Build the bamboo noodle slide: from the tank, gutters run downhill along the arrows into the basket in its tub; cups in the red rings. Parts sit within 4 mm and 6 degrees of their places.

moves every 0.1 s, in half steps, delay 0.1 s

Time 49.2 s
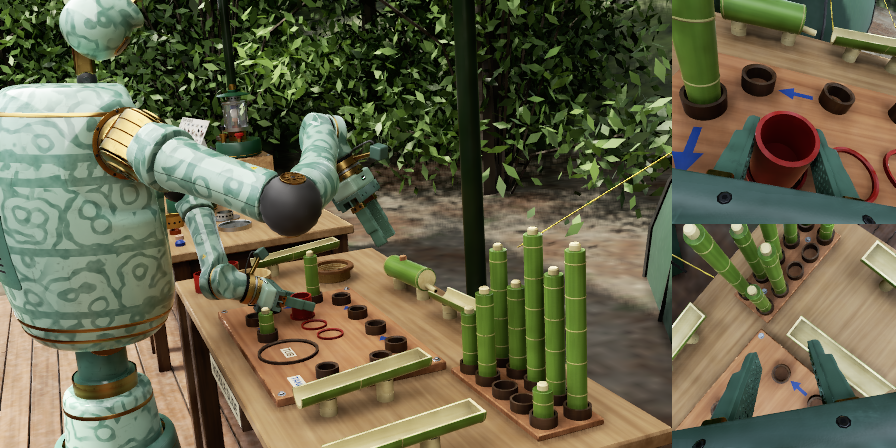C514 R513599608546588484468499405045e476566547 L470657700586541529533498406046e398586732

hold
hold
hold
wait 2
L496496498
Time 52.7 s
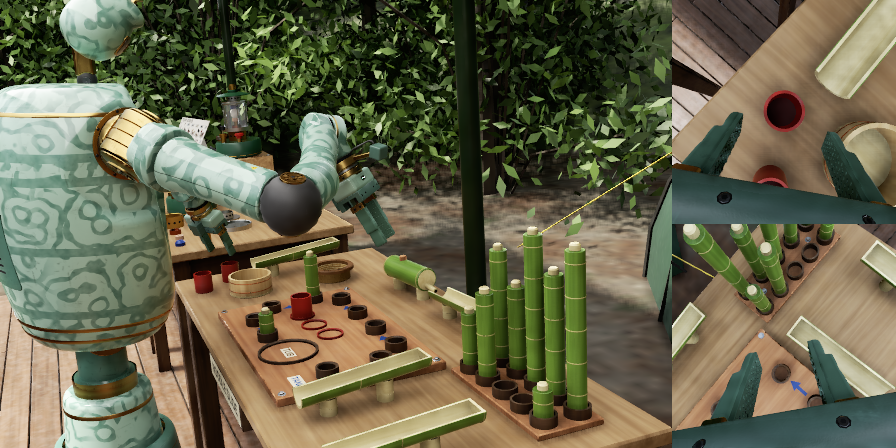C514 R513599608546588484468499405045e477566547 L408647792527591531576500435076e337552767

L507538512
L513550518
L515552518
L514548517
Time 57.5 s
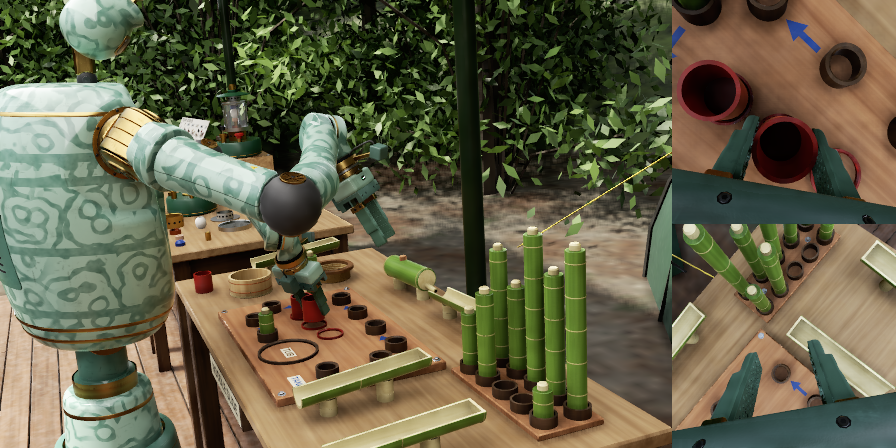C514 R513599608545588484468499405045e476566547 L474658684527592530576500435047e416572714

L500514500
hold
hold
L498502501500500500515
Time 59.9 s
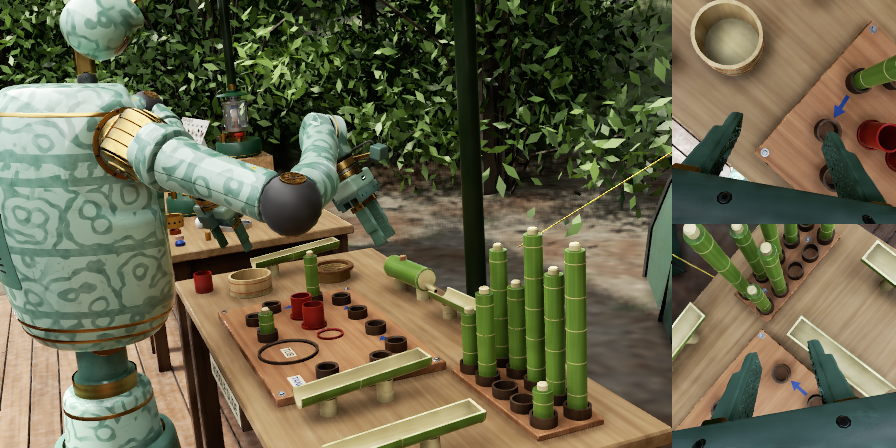C514 R513599608545588484468500405045e476566547 L421627734527592530575499434076e364544766

L418508599e334530513
L417514597e340522495
L416524593
L418536589
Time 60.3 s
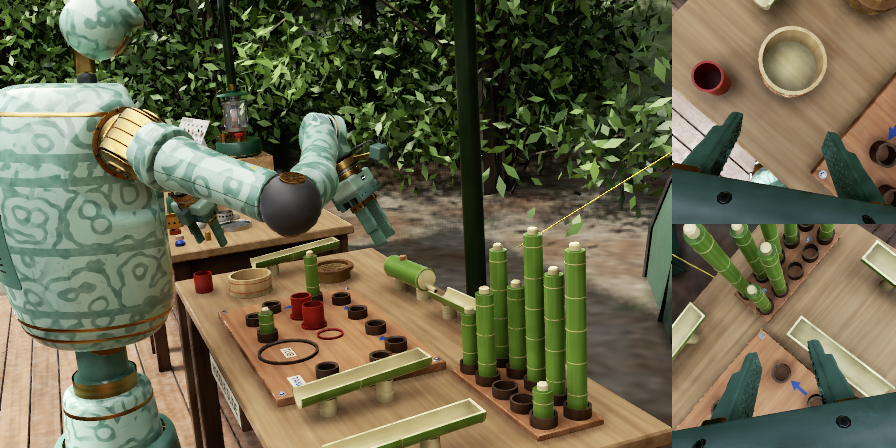C514 R513599608546588484468500405045e476566547 L403630754527592530576499435076e329549766

L428554583
L448564572
L472562554
L493550532
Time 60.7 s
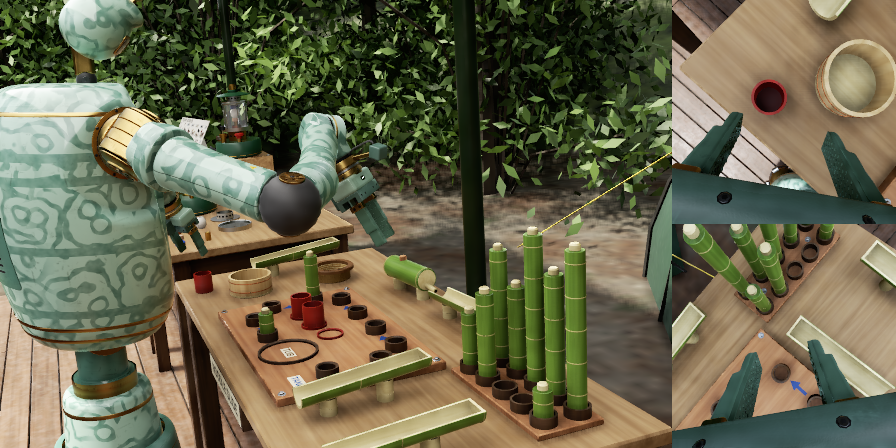C514 R513599608546588484468499405045e476566547 L392642769527592530576499435076e319551762

L502530514
hold
hold
hold
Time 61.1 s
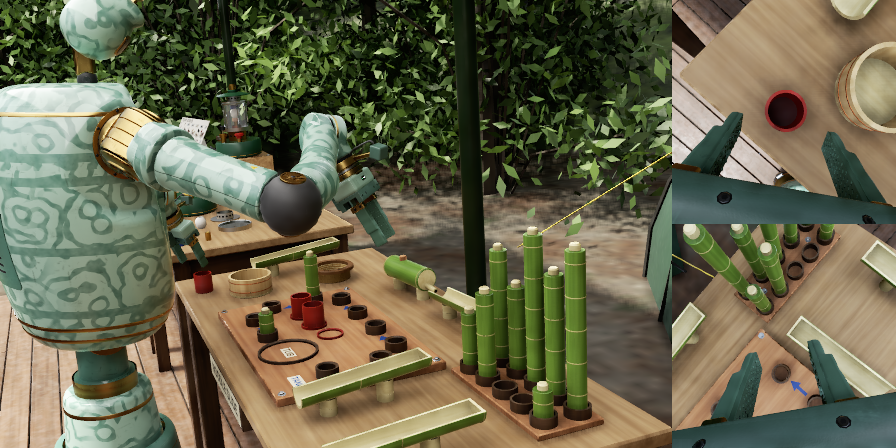C514 R513599608546588484468499405045e476566547 L392647772527592530576500435076e321552763

hold
hold
L505516506
L510536512
L516548516
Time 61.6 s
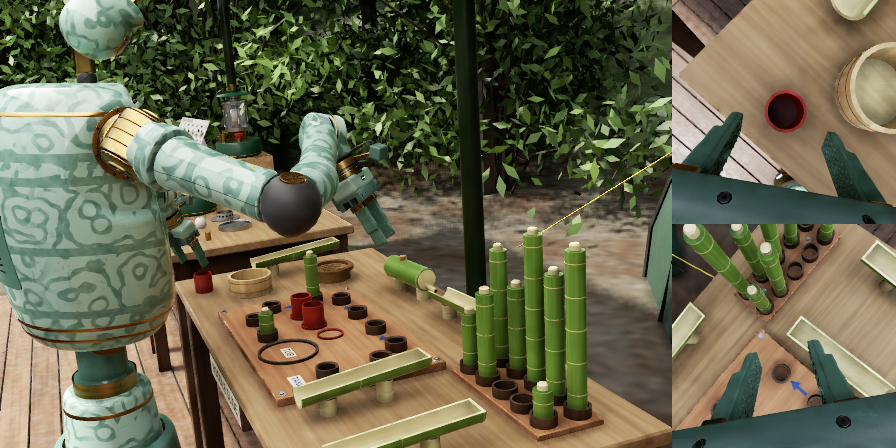C514 R513599608546588484468499405045e476566547 L393650773527591530576500435076e325553764

L517552517
L514546517
L510538512
L508528509
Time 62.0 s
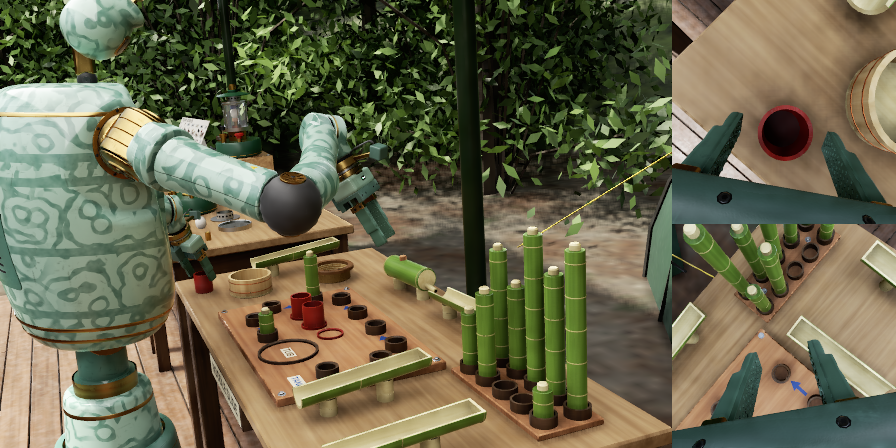C514 R513599608546588484468499405045e476566547 L396662777526592530576500435076e333558765

L505520506500500500460
L503510503501500502460
L500502500500500500460
L500498500502500499460
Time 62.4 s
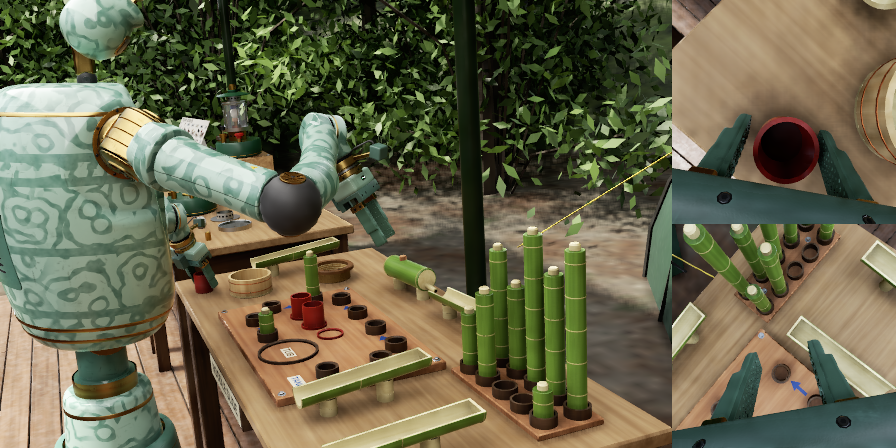C514 R513599608546588484468499405045e476566547 L397664778526592531576500435047e335559765

L498496501502500499490
L500482500500500500490
L500462497500500500490
L508442488500502500500
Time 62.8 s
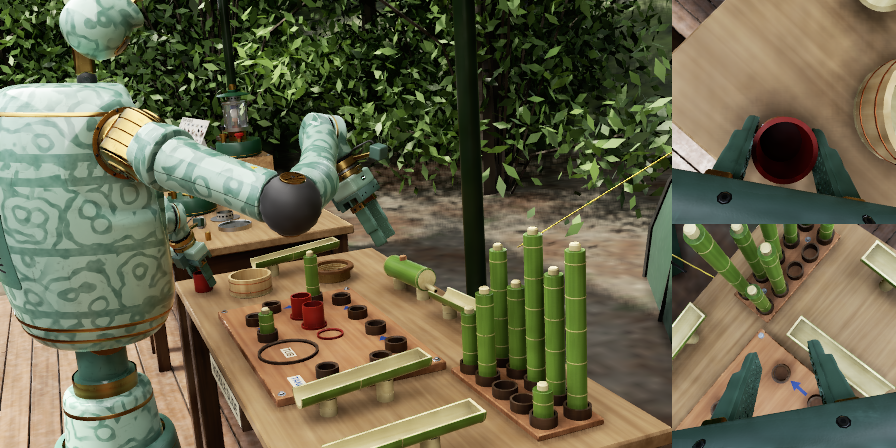C514 R513599608545588484468499405045e476566547 L397662778527591531576500435047e333557765

L516430476500506500500
L534424453500512500500
L550428432500518500500
L565436412498524501500
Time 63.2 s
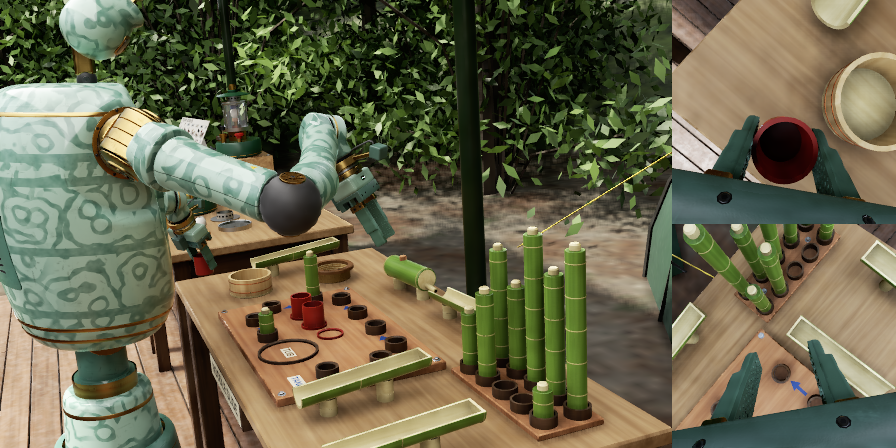C514 R513599608546588484468499405045e476566547 L404645768529591529570500429047e331552766

L570450403498526501500
L575460399500526500500
L575466396500528500500e593496506
L576470395499528498500e604492500
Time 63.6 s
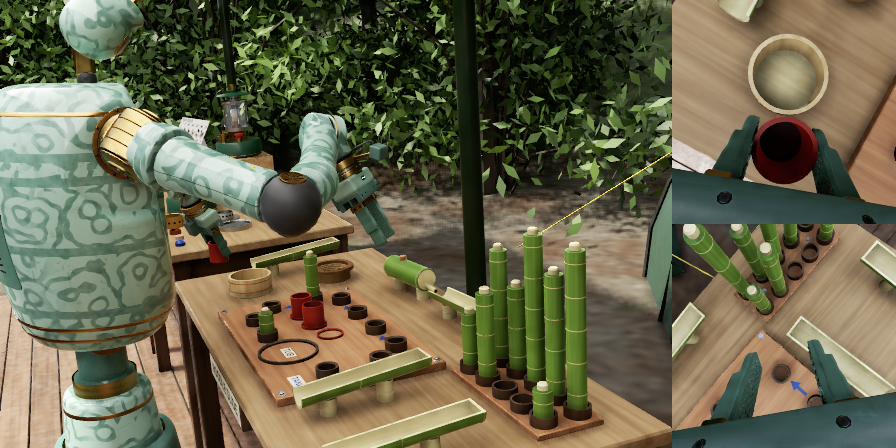C514 R513599608546588484468499405045e477566547 L420635746534591522554500416047e346552767

L578474396499528498500
L579476395500528500500
L579480395500528500500
L579482395499528498500
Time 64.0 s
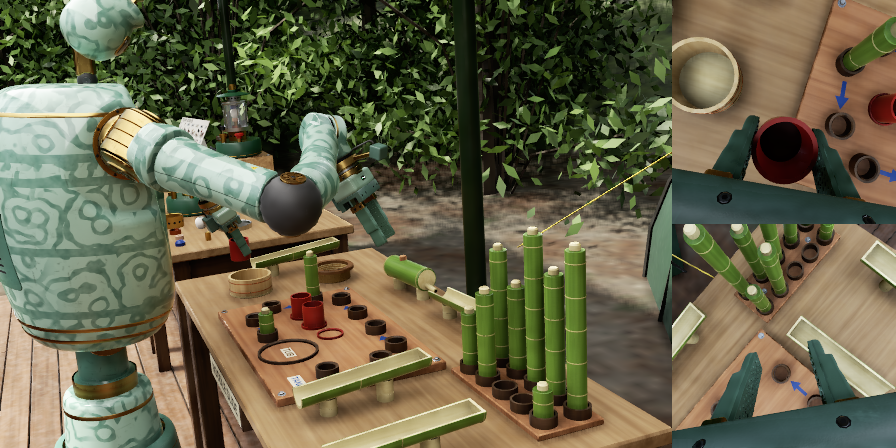C514 R513599608546588484468499405045e477566547 L437630724538591515536500407047e371551764

L579484395499528498500
L578488396500526500500
L579492395500526500500
L581498397499528498500
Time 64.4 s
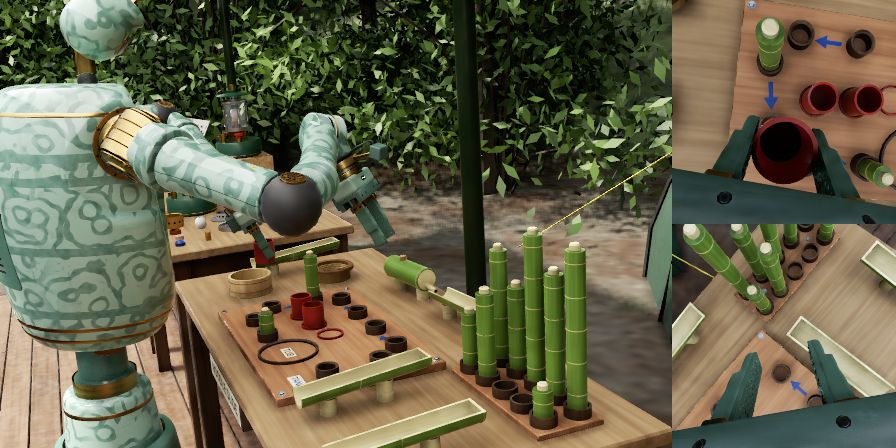C514 R513599608546588484468499405045e477566547 L453628704539592508518501402047e394551752

L580504399499528498500
L580512399499528498500
L580522402499528498500
L574546410499526498500
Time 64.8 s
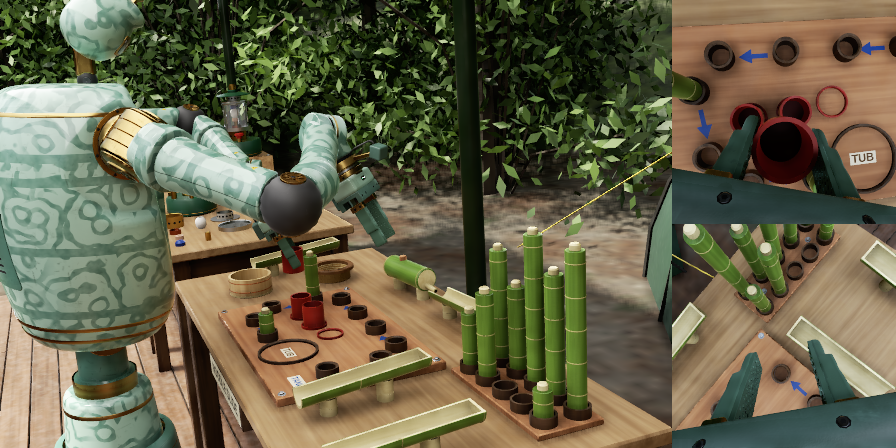C514 R513599608546588484468499405045e477566547 L470630681540592499497500400047e410555735

L564568424499524498500
L543578449499516498500
L525580474500510497500
L511570491
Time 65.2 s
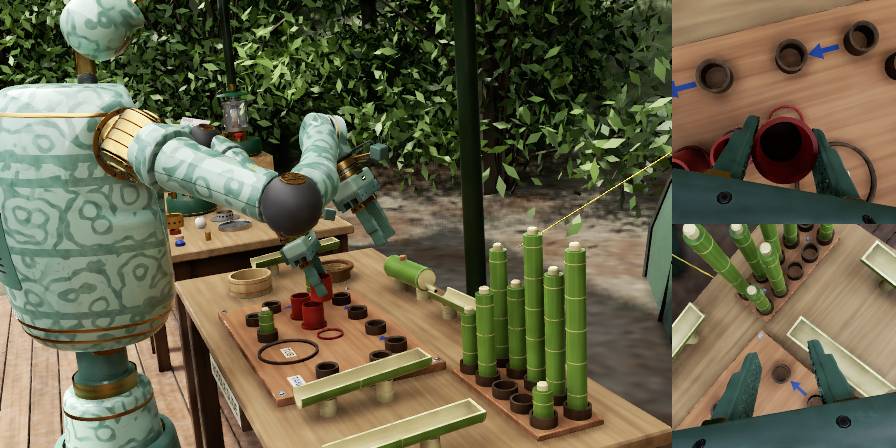C514 R513599608545588484468499405045e477566547 L482644666539592493483500402047e416568719

L503550500
L500528503
hold
hold
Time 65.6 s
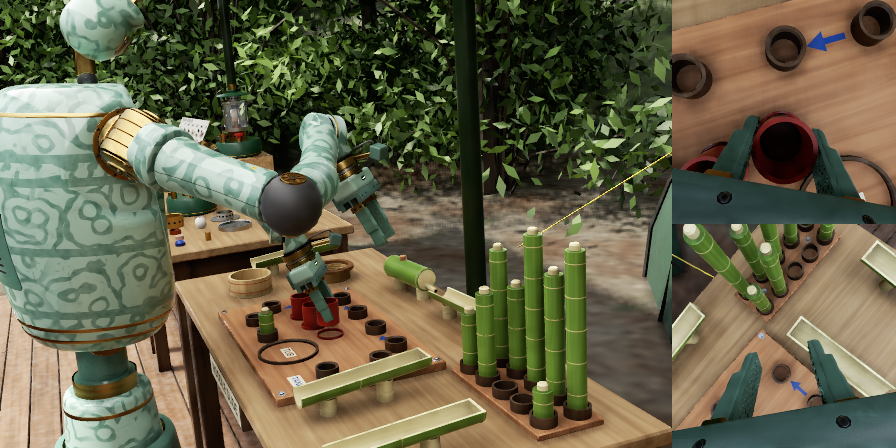C514 R513599608546588484468499405045e477566547 L483654665540591492481500402047e415573717

hold
hold
L502510499
L503520497498500501500
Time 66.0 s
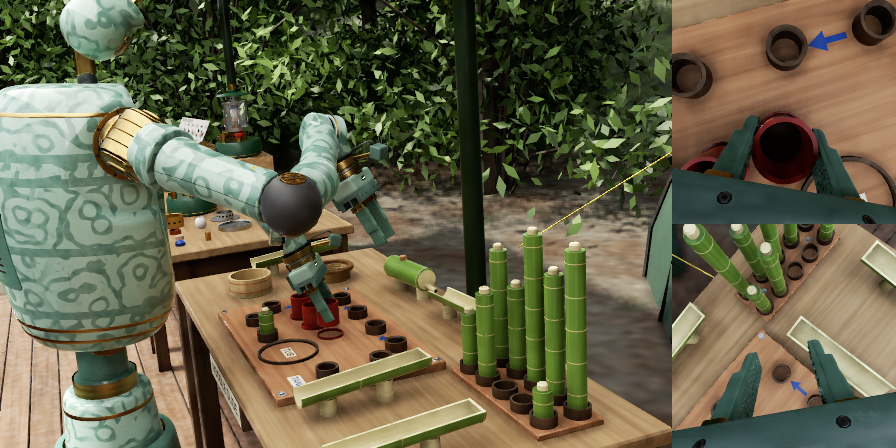C514 R513599608546588484468499405045e477566547 L484654665540591492481500402047e415573716

L503522497
L500520500
L497518500
L500512500
